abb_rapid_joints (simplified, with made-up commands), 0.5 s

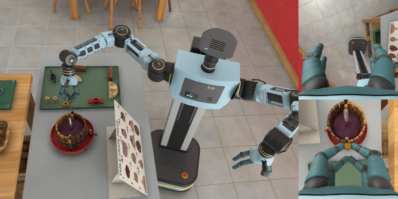R joints 80 131 -85 92 -63 73 -147, 229 -650 221, 41 10 -91, 26 -97 0, 12, tips 19 -15 130, 19 13 130, -19 5 130, -19 -6 130. L joints 141 37 -123 81 127 -98 125, 489 228 413, 0 0 -100, 0 -100 0, 112, tips 19 66 131, 19 -66 131, -19 -66 131, -19 66 131. Torso joints 735. Base. Camera 1073 -200 1453, -61 -3 -79, -19 97 11
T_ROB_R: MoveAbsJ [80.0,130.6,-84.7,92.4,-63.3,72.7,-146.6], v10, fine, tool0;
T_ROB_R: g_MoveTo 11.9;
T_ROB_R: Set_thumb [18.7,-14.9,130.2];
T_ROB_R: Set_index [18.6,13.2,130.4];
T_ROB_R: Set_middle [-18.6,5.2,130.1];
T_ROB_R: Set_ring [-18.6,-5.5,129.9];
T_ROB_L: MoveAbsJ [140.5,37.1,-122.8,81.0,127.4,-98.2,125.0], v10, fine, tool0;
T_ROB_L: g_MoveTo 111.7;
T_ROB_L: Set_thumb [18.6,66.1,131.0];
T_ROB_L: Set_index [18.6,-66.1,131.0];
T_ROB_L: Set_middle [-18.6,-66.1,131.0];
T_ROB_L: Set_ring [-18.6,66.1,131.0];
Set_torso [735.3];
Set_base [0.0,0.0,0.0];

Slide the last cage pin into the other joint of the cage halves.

T_ROB_R: MoveAbsJ [80.4,130.5,-85.5,92.6,-63.0,72.5,-147.5], v20, fine, tool0;
T_ROB_R: g_MoveTo 0.0;
T_ROB_R: Set_thumb [18.7,-3.5,125.9];
T_ROB_R: Set_index [18.6,-5.2,121.8];
T_ROB_R: Set_middle [-18.6,-12.1,120.5];
T_ROB_R: Set_ring [-18.6,11.1,120.9];
Set_base [-0.2,0.0,0.0];
